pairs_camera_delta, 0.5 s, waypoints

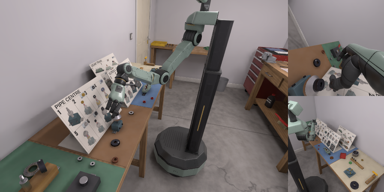R -170 98 830, -39 88 28, 11 35 -93, 39, tips 19 16 138, 20 96 140, 8 52 90, -14 49 80. Base. Camera 654, 3 -87 -49

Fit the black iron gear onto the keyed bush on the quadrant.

position x=+11 y=+110 z=-12 rotation rx=+6.8 ry=-16.9 rz=+4.3 grip=+1 thumb thumb_x=+0 thumb_y=+0 thumb_z=+0 middle middle_x=+0 middle_y=+0 middle_z=-1 ring ring_x=+0 ring_y=+0 ring_z=-1 | base forward=+0 left=+0 turn_left=+0.0
